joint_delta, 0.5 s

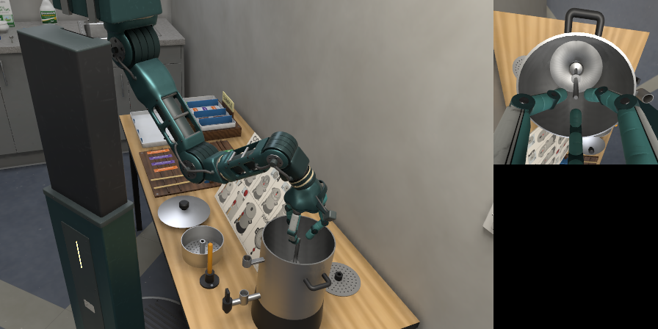R joints 92 36 91 22 -92 152, 99 -522 1055, 0 -1 -100, -55 84 -1, 29, tips 0 -23 152, 20 11 152, -20 11 152. Torso joints 778. Base. Camera -652 -822 1734, 72 45 -52, 56 -83 6

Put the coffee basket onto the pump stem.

R523304858602497385501t500500500i501500500m499500500 B500500500
